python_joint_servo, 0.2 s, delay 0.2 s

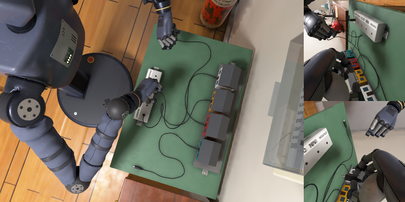R joints 37 41 -51 135 40 -64 -31, 445 -51 145, 66 2 -75, -2 100 1, 1, tips 17 35 106, 19 56 108, 6 45 63, -10 43 56, -22 42 51. L joints 49 75 -68 128 83 -25 -76, 464 174 132, 72 -17 -67, 23 97 0, 12, tips 17 -28 106, 17 -66 108, 6 -43 74, -10 -40 66, -21 -39 59. Torso joints 684. Base. Camera 456 -214 1062, -3 14 -99, 97 23 0
right.servo_j([0.639, 0.718, -0.888, 2.361, 0.691, -1.125, -0.544])
right.gripper.move(0.001)
right.move_thumb(0.017, 0.035, 0.106)
right.move_index(0.019, 0.056, 0.108)
right.move_middle(0.006, 0.045, 0.063)
right.move_ring(-0.010, 0.043, 0.056)
right.move_little(-0.022, 0.042, 0.051)
left.servo_j([0.850, 1.301, -1.178, 2.231, 1.454, -0.443, -1.322])
left.gripper.move(0.012)
left.move_thumb(0.017, -0.028, 0.106)
left.move_index(0.017, -0.066, 0.108)
left.move_middle(0.006, -0.043, 0.074)
left.move_ring(-0.010, -0.040, 0.066)
left.move_little(-0.021, -0.039, 0.059)
torso.move(0.684)
base.move(0.000, 0.000, 0.000)

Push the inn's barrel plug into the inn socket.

right.servo_j([0.443, 0.595, -1.040, 2.361, 0.118, -0.997, -0.561])
right.gripper.move(0.000)
right.move_thumb(0.019, 0.045, 0.101)
right.move_index(0.021, 0.047, 0.103)
right.move_middle(0.006, 0.045, 0.062)
right.move_little(-0.021, 0.042, 0.051)
left.servo_j([0.850, 1.301, -1.178, 2.232, 1.451, -0.443, -1.319])
left.move_thumb(0.017, -0.027, 0.106)
left.move_index(0.017, -0.067, 0.108)
left.move_middle(0.006, -0.044, 0.074)
base.move(0.000, 0.000, 0.001)
